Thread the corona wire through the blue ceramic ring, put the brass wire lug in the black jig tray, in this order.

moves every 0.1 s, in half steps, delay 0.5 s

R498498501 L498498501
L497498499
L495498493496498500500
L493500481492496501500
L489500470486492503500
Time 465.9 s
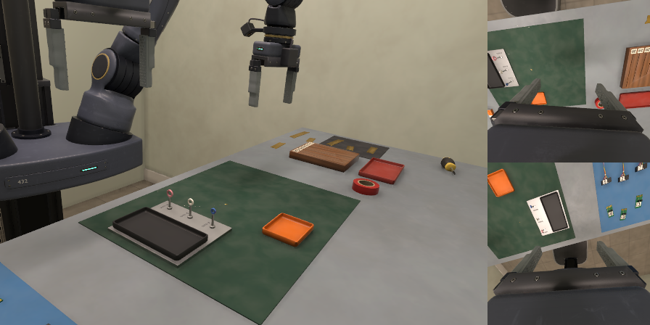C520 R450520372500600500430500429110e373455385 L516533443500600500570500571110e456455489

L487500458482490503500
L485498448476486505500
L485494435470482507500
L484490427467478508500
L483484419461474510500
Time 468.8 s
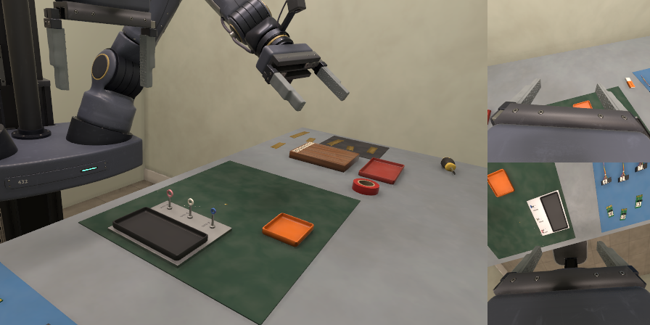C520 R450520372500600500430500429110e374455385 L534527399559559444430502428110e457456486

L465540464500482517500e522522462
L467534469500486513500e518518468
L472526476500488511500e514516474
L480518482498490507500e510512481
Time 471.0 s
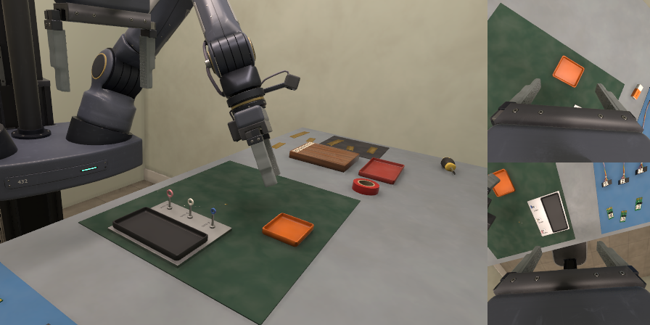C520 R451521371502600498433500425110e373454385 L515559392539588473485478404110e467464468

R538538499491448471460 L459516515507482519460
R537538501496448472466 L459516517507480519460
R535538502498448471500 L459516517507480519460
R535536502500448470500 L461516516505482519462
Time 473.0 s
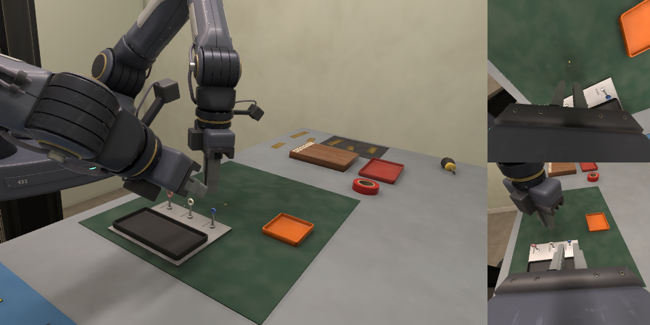C520 R484558373545559567583500444017e381506341 L487572404500600500538500407015e469467465

hold
hold
R496498501
hold
hold
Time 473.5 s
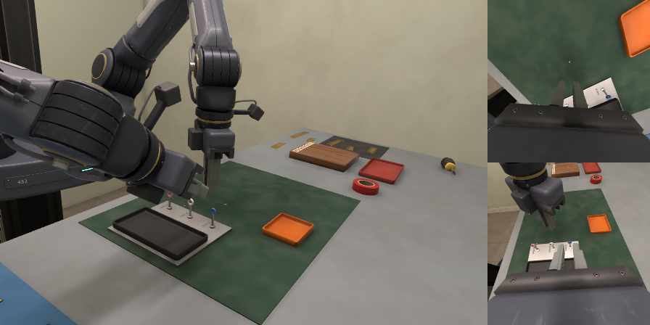C520 R484558373545559568584500445017e381507341 L487572404500600500538500407015e469467465

hold
L501504502
L501510502500504500500
L500520504500506500500
L500526504500508500500
L500526506500508500500
L501522504
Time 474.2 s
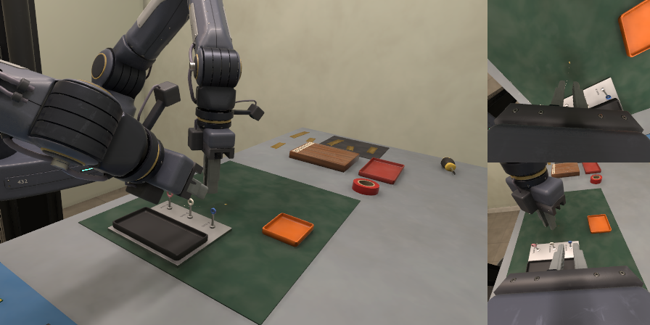C520 R484558373545559568584500445017e381507341 L487572404500600500538500407015e469467465

L499518503499502498500
L498512501
L498506501
L500504500
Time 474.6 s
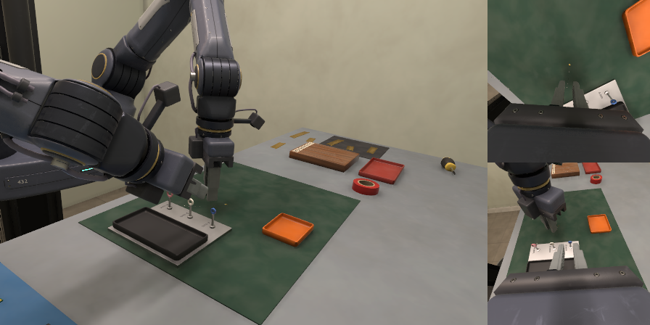C520 R484558373545559568583500445017e381507341 L487576404500600501533501406015e471469464

hold
L498500501
hold
hold
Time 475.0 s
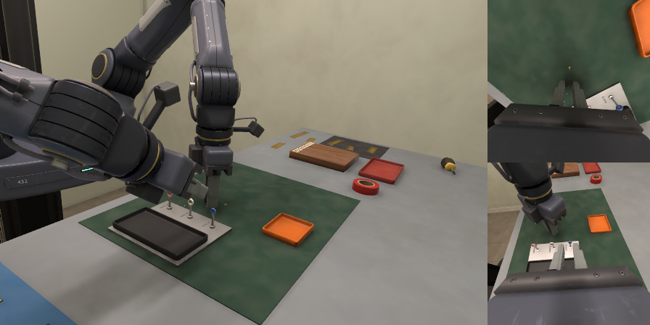C520 R484558373545559568584500445017e381507341 L487580405500600500532500405015e472470462

hold
L498500501500502500497
hold
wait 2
L498500501500500500497
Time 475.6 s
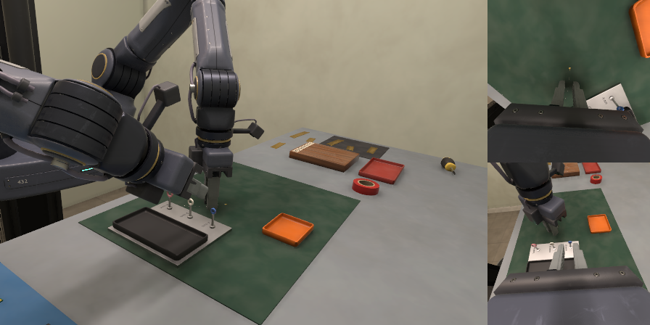C520 R484558373545559568584500445017e381507341 L487581405500600500532500405015e472471462

L498500501500500500497
hold
L499500503500500500497
hold
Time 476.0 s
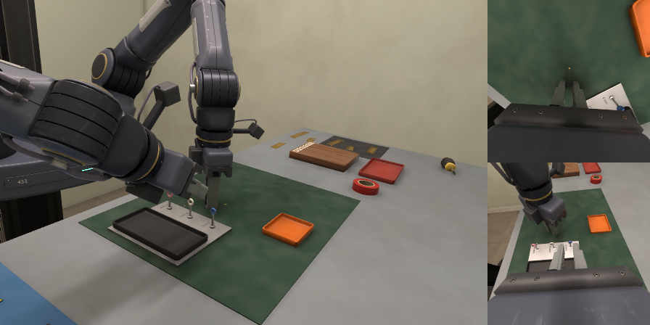C520 R484558373545559568584500445017e381507341 L487581405500600500531500405012e472471462

hold
hold
hold
hold
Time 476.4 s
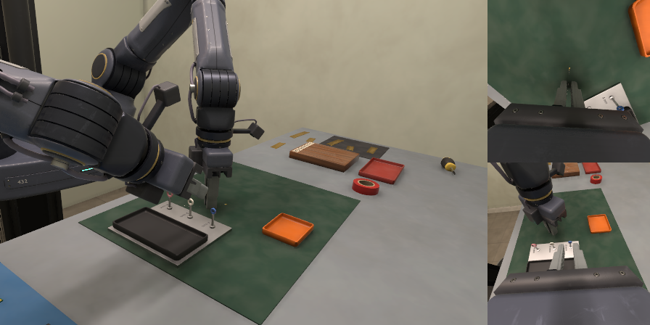C520 R484558373545559568584500445017e381507341 L487581405500600500531500405000e472471462

hold
hold
hold
hold
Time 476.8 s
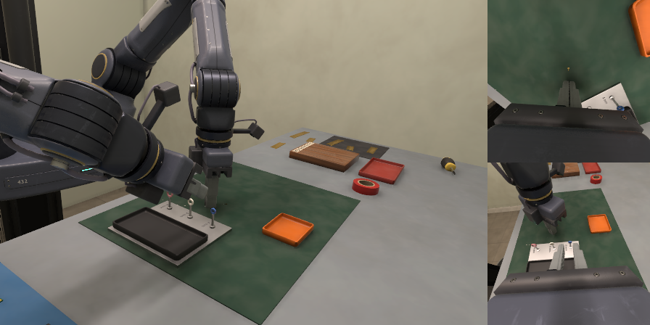C520 R484558373545559568583500445017e381507341 L487581405500600500531500405000e472471462

hold
hold
hold
hold
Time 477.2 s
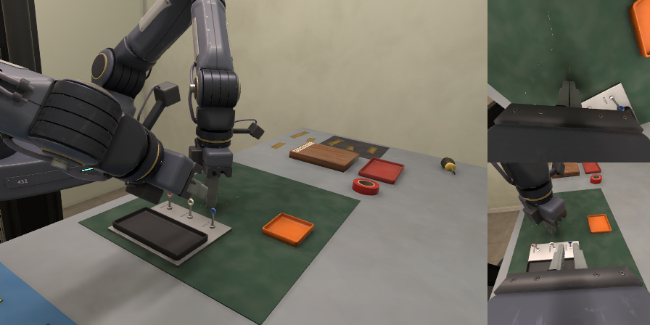C520 R484558373545559568584500445017e381507341 L487581405500600500531500405000e472471462

hold
hold
hold
hold
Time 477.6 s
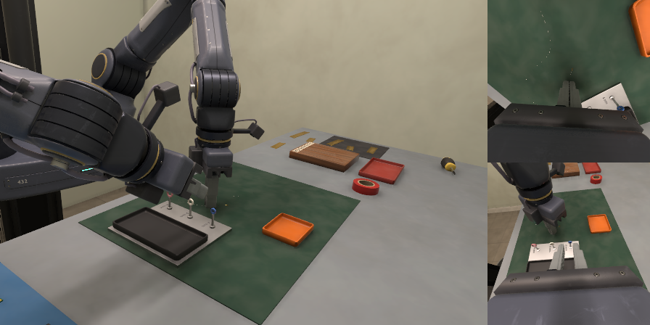C520 R484558373545559568584500445017e381507341 L487581405500600500531500405000e472471462

hold
hold
hold
hold
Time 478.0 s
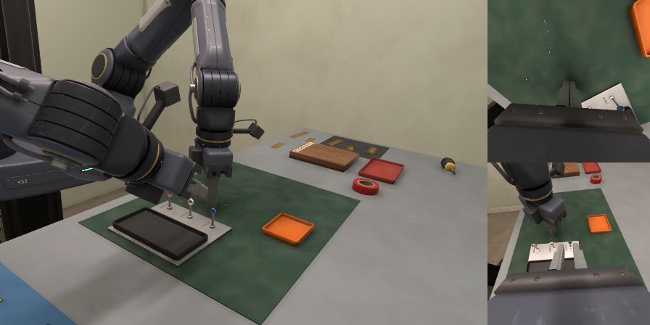C520 R484558373545559568584500445017e381507341 L487581405500600500531500405000e472471462

hold
hold
hold
hold
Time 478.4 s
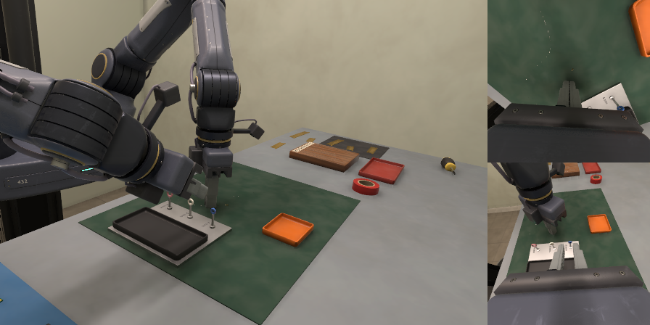C520 R484558373545559568584500445017e381507341 L487581405500600500531500405000e472471462

hold
hold
hold
hold
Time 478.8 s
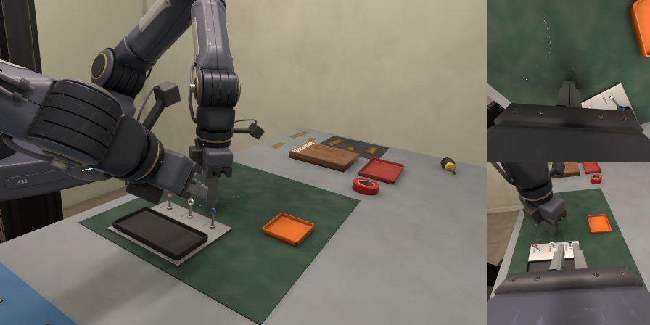C520 R484558373545559568584500445017e381507341 L487581405500600500531500405000e472471462

hold
hold
hold
hold
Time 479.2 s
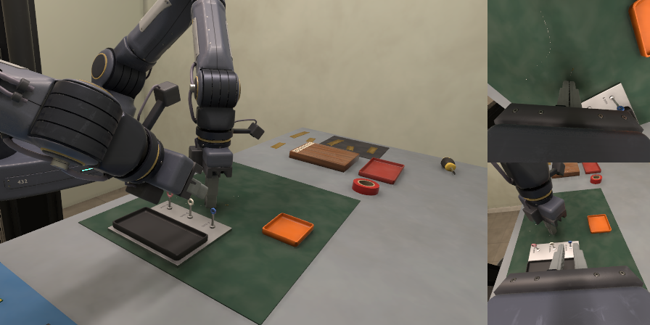C520 R484558373545559568584500445017e381507341 L487581405500600500531500405000e472471462

hold
hold
hold
hold
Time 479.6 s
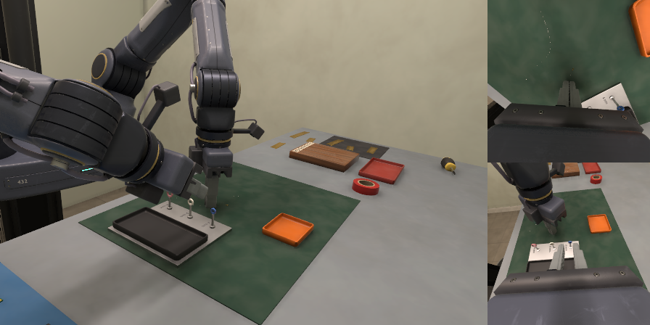C520 R484558373545559568584500445017e381507341 L487581405500600500531500405000e472471462

hold
hold
hold
hold
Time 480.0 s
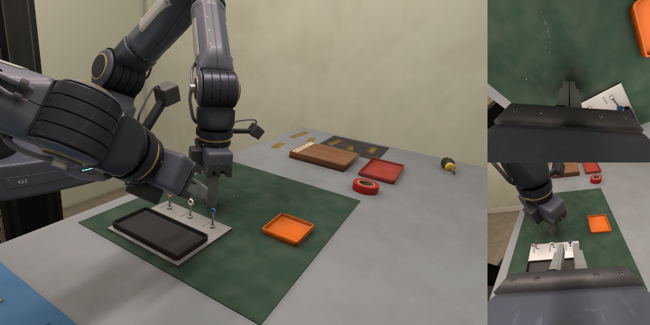C520 R484558373545559568584500445017e381507341 L487581405500600500531500405000e472471462

hold
hold
hold
hold
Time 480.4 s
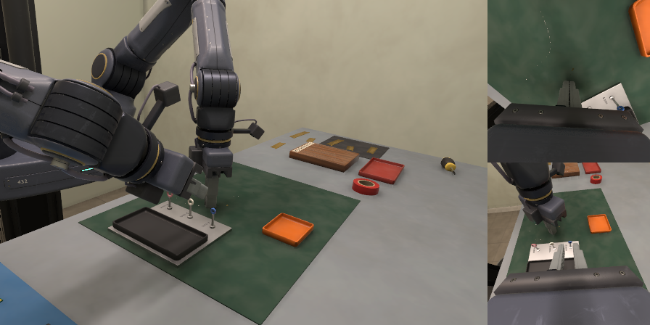C520 R484558373545559568584500445017e381507341 L487581405500600500531500405000e472471462

hold
hold
hold
L500498500
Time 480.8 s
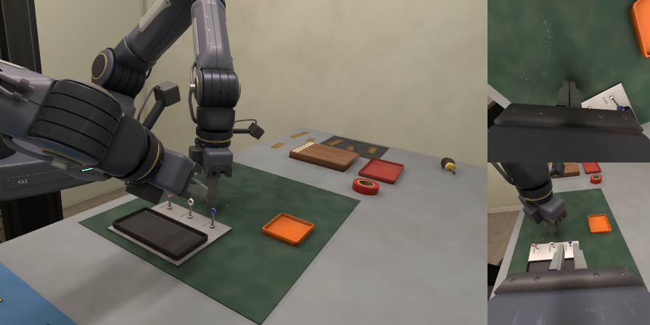C520 R484558373545559568584500445017e381507341 L487581405500600500531500405000e472471462

L500494500
L498486501
L498480501
L501478502500506500500
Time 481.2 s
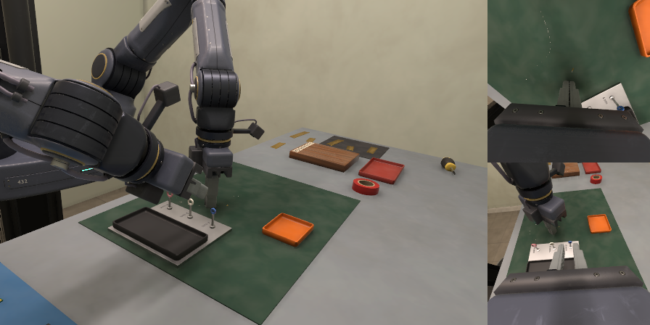C520 R484558373545559568584500445017e381507341 L487581405500600500531500405000e472471462

L505478502500514500500
L508482504500522500500
L508486504500528500500
L510488505499532498500
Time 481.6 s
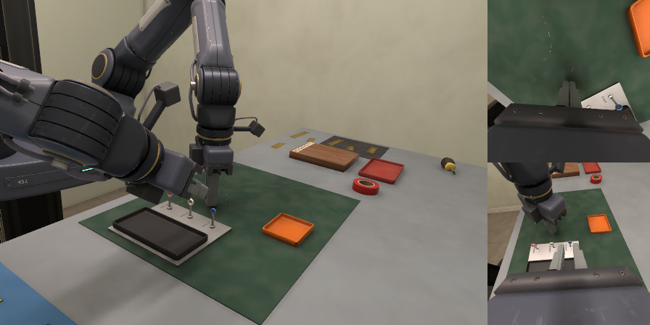C520 R484558373545559568584500445017e381507341 L487579405500600500531500405000e472470463

L512488504499536498500
L512488504500536500500
L512490504500534500500
L512490504499534498500
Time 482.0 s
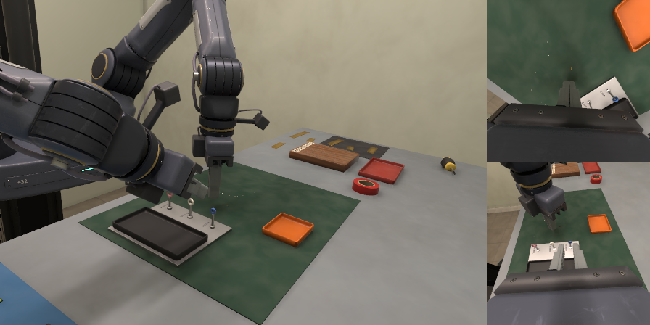C520 R484558373545559568584500445017e381507341 L489575405500600500516500401000e472469466

L512490504499536498500
L510490503499538498500
L509492501499536498500
L508494499499536498500
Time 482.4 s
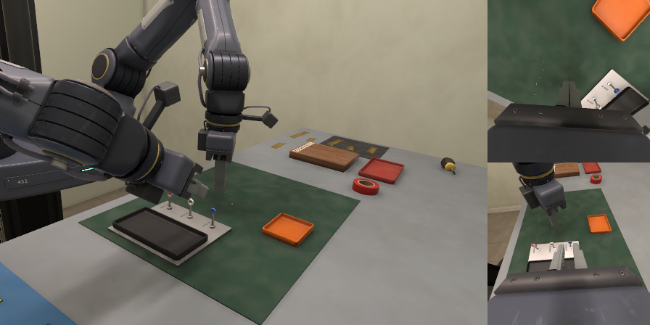C520 R484558373545559568584500445017e381507341 L491573406501600500493500400000e473470468

L508496499499536498500
L508496497500536500500
L507496495500534500500
L505496496499534498500
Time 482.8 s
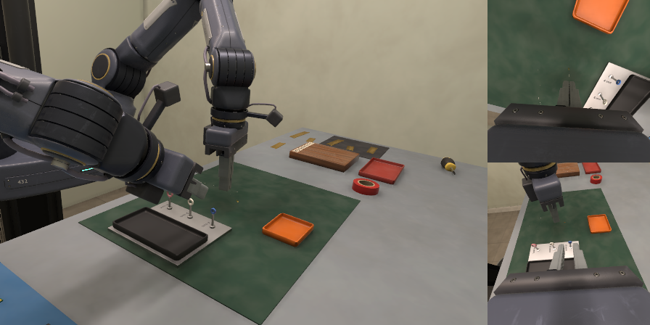C520 R484558373545559568584500445017e381507341 L494571406502600499463500407000e475471471

L506496498499536498500
L506496498497536499500
L508498497497536499500
L507496495499536498500
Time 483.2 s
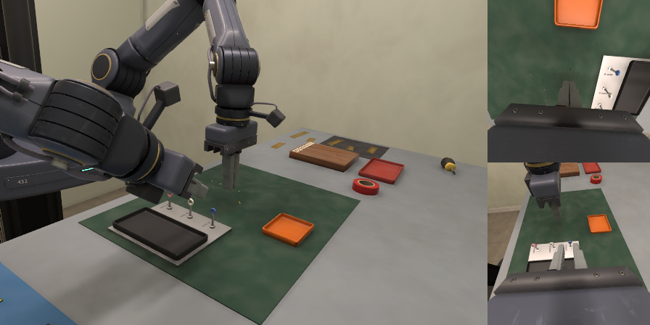C520 R484558373545559568584500445017e381507341 L496570405502600499442500418000e476472472

L507496495499536498500
L506496498498536501500
L506496498498536501500
L504498494499536498500
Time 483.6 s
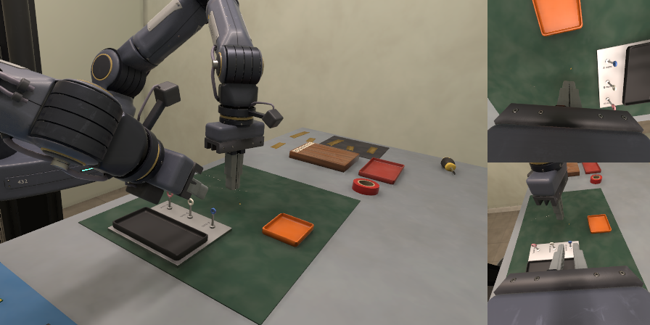C520 R484558373545559568584500445017e381507341 L498570405502600497423500437000e478473473

L502498493499536498500
R498498501 L499498492498534501500
L499500492498534501500
L499500492497536499500
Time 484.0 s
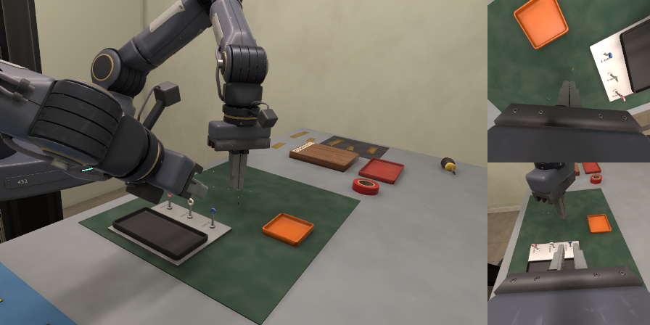C520 R484558373545559568584500445017e381507341 L500569403501600495407499464000e480476474

L497500491497536499500
L497500491500536500500
L497500491500536500500
L497498492498536501500
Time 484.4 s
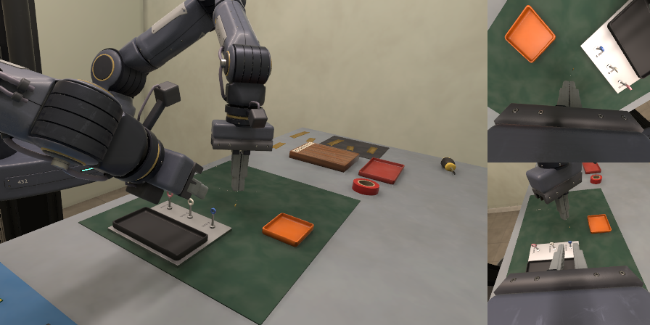C520 R484558373545559568584500445017e381506341 L500569401500600494401500490000e482479475

L497498492498536501500
L499500492498534501500
L497500491498534501500
L496500489498530501500
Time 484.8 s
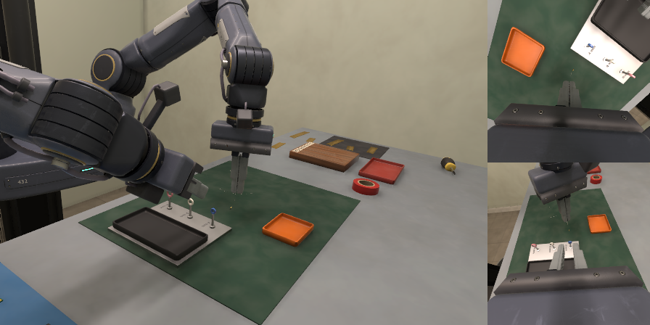C520 R484558373545559568583500445017e381506341 L500570399499600493401500514000e484481474

L493500488499524498500
L491498488499516498500
L491498488500508500500
L493498492
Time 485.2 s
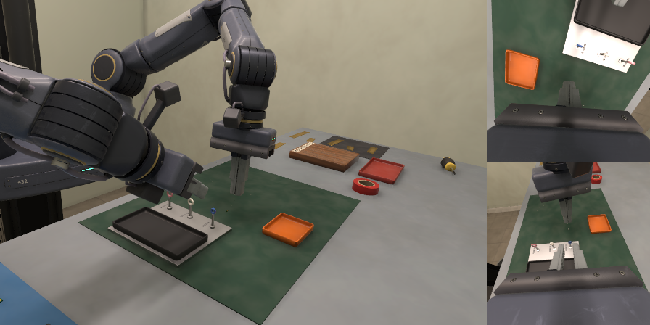C520 R484558373545559568583500445017e381506341 L500570398496600493408499540000e486484474

L494498496
L497498499
hold
hold
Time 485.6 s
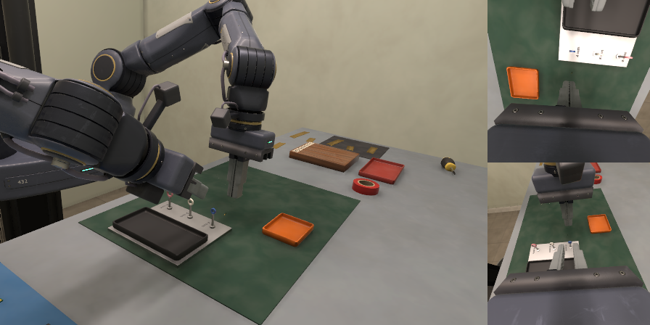C520 R484558373545559568584500445017e381506341 L499570395496600493416500554000e487486472

hold
L498498501500502500500
hold
hold
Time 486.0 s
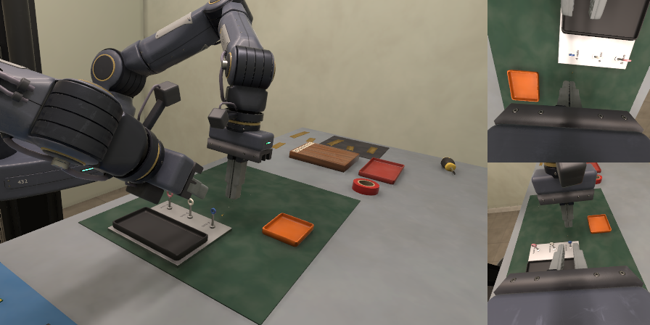C520 R484558373545559568584500445017e381506341 L498570394495600493416500554000e487486471

hold
hold
hold
hold
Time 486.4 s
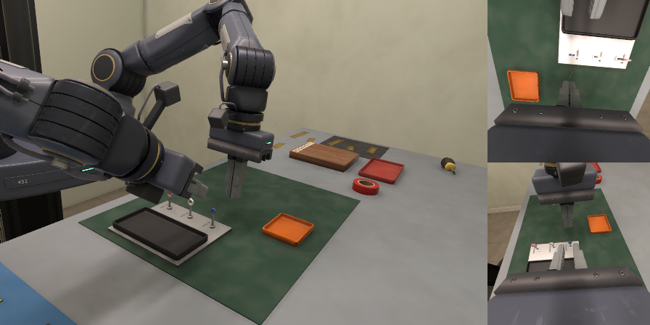C520 R484558373545559568584500445017e381506341 L498570394495600493416500555000e487486471

hold
hold
L497500497
L493500494
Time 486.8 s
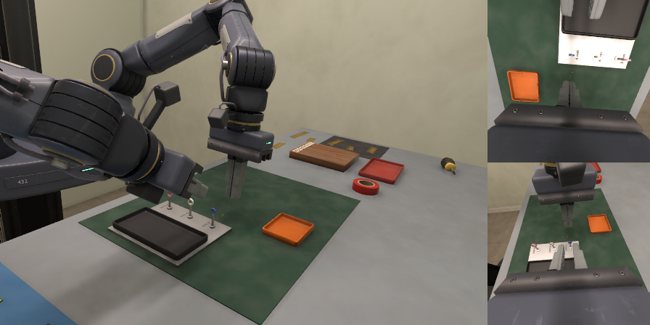C520 R484558373545559568584500445017e381506341 L498570394495600493416500555000e487486471

L491500486
L489502483
L491506486
L493510492
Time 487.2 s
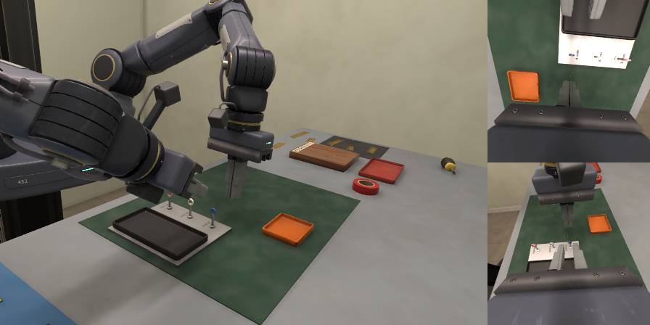C520 R484558373545559568584500445017e381506341 L498570394495600493416500555000e487486471

L498514501501500497500
L502518506503500497500
L503520508
L503520508504500499500
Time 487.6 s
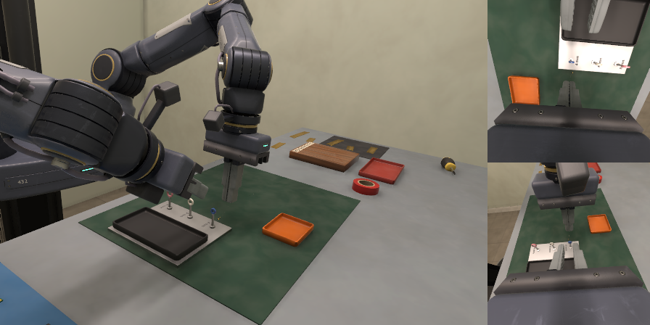C520 R484558373545559568584500445017e381506341 L496571390495600493416500555000e487487468

L503518508
L501516504503500497500
L500512504
L498506501500500500515
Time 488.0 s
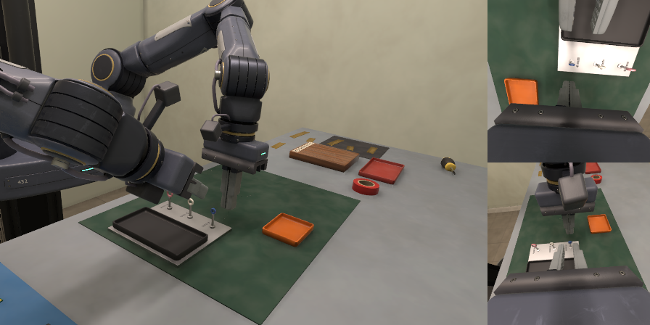C520 R484558373545559568584500445017e381506341 L496574391496600495416500555000e487488467

L499502503500500500500
hold
hold
hold
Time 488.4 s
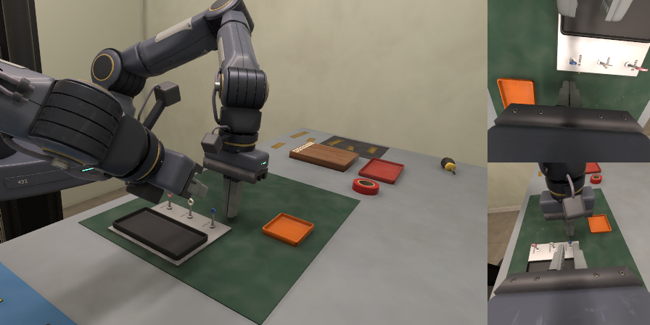C520 R484558373545559568584500445017e381506341 L497579392498600497416500555000e488490466

hold
hold
L498498501
hold
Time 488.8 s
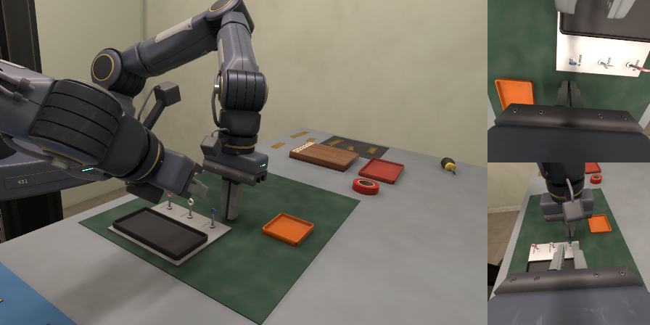C520 R484558373545559568584500445017e381506341 L497579392498600497416500555011e488490466

hold
hold
L498498501500504500500
L498498501500510500500
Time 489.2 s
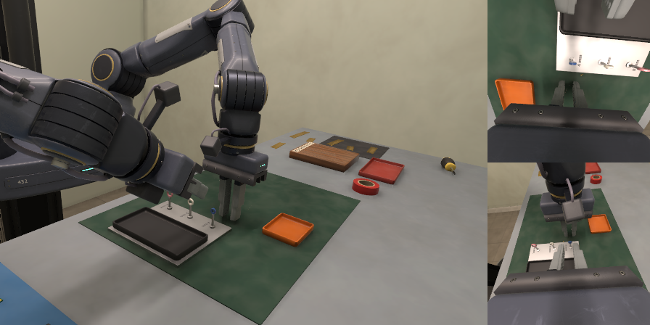C520 R484558373545559568584500445017e381506341 L497579392498600497416500555015e488490466

L499500503502518499500
L499500503501524497500
L498500501501528497500
L499500503502530499500
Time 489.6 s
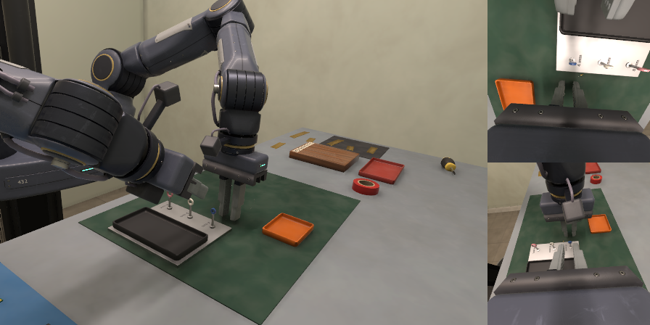C520 R484558373545559568584500445017e381506341 L497579392498600497417500556015e488490466

L499500503502530499500
L499500503501530497500
L499500503501530497500
L499502503501528497500
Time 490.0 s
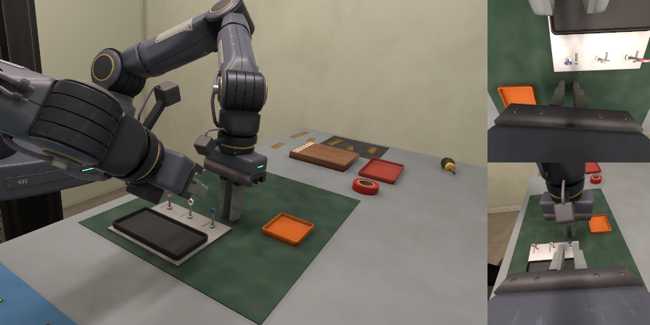C520 R484558373545559568584500445017e381506341 L497579392499600498427500569015e488491465

L499504503500520500500
L498504501500512500500
L498504501
L498502501
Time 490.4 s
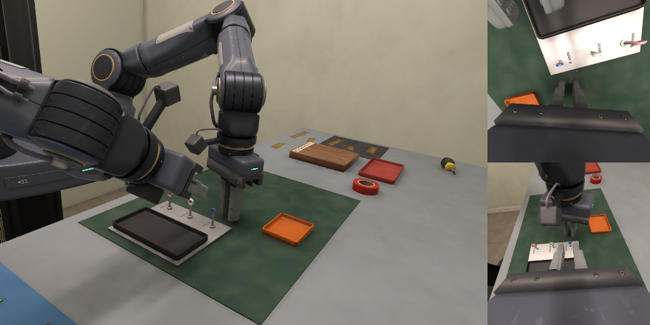C520 R484558373545559568584500445017e381506341 L497580392499600500443500582015e489492465

L499502503500500500500
L499500503500500500497
hold
hold
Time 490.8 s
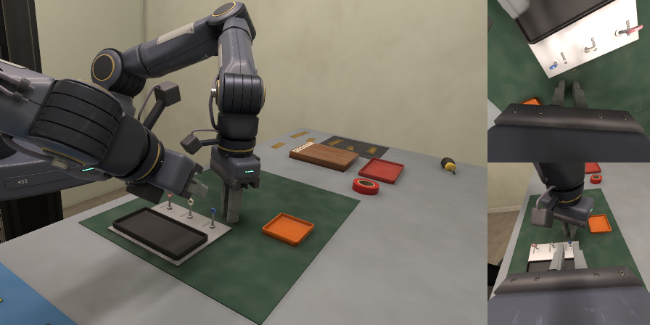C520 R484558373545559568584500445017e381506341 L497581392500600500454500589015e489494466

hold
L498500501500500500497
hold
L498500501500500500497
hold
L498500501500500500497
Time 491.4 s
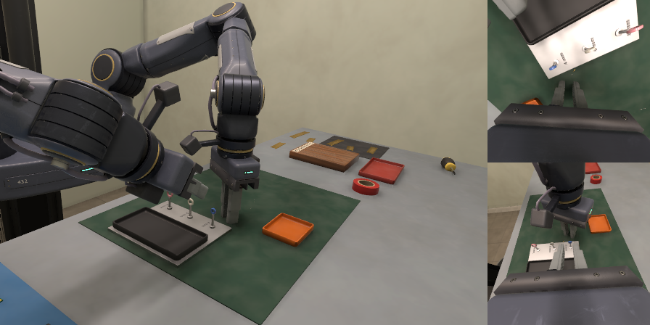C520 R484558373545559568584500445017e381506341 L497581393500600500454500589012e489494465

hold
hold
hold
hold
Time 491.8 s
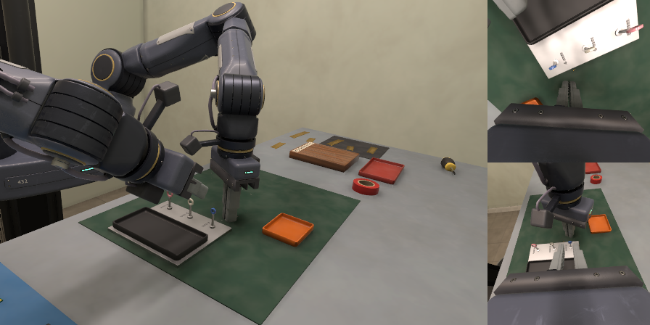C520 R484558373545559568584500445017e381506341 L497581393500600500454500589002e489494465

hold
hold
L498498501
L498494501500496500500
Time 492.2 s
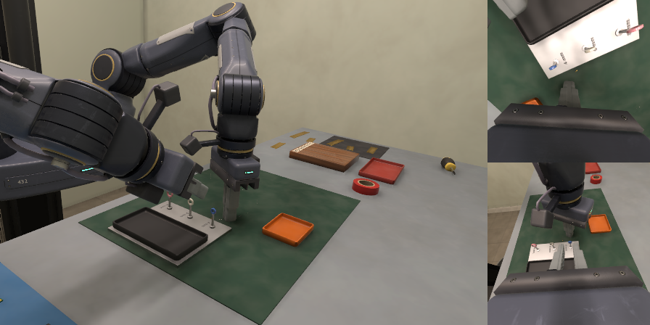C520 R484558373545559568584500445017e381506341 L497581393500600500454500589000e489494465

L498488501500492500500
L498482501500490500500
L498480501500486500500
L499480503498482501500
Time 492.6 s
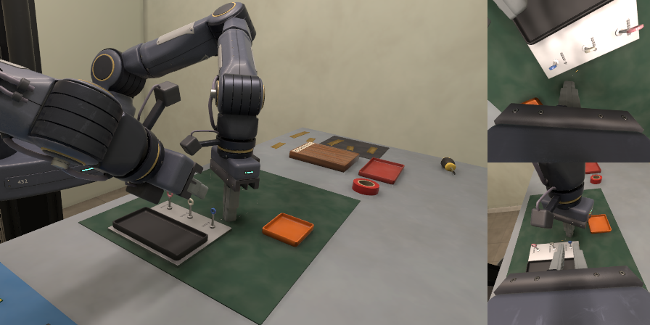C520 R484558373545559568584500445017e381506341 L497581393500600500454500589000e489494465

L499482503498476501500
L499482503499472503500
L497484503499470503500
L497486503496468501500
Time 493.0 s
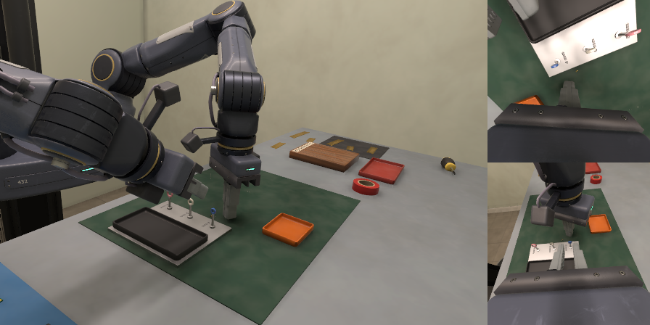C520 R484558373545559568584500445017e381506341 L497578393500600500449499586000e489492466

L497488503496468501500
L499488503497468503500
L499486503497468503500
L499486503496468501500
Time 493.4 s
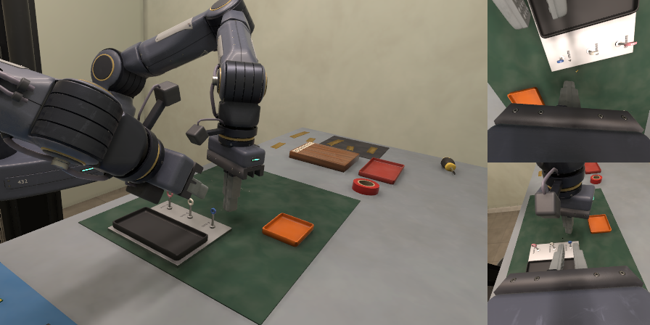C520 R484558373545559568584500445017e381506341 L497575393499600499436500577000e488490467

L497488503498470501500
L499490503498476501500
L498492501498484501500
L498494501498490501500
